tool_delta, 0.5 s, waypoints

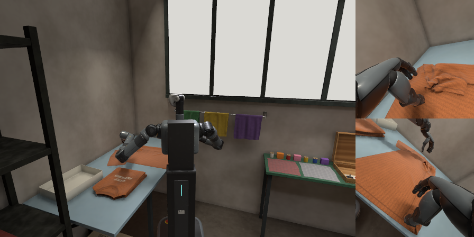R -43 779 1841, -1 100 -1, -97 0 24, 62, tips 17 7 123, 27 86 125, 6 86 125, -16 86 121. L -524 766 1896, 10 94 33, 49 25 -84, 56, tips 17 -10 124, 27 -83 125, 6 -83 125, -16 -83 121. Base. Camera 1680, 0 26 97, 100 1 0

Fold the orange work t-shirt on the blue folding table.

R516503481500500498501t500500500i500501500m500501500r500501500 L490506473493493487507t500504500i500496500m500497500r500497500 B500500500
